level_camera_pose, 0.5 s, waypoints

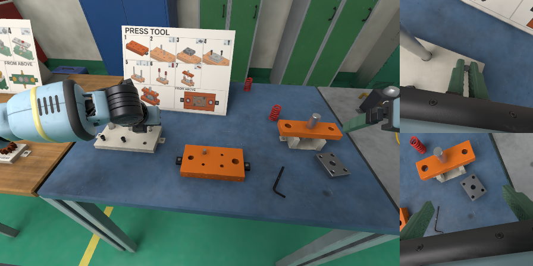R 369 255 252, 14 84 53, 97 0 -25, 110. L -173 404 439, -3 81 59, 100 0 6, 9. Base. Head 7 46. Camera 457, 0 72 70, 100 0 0
R592564313514584553597500475110 L457601360497581559600500506009 B500500500 E500500

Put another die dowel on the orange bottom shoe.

L477589347513581557598500479000 E499500
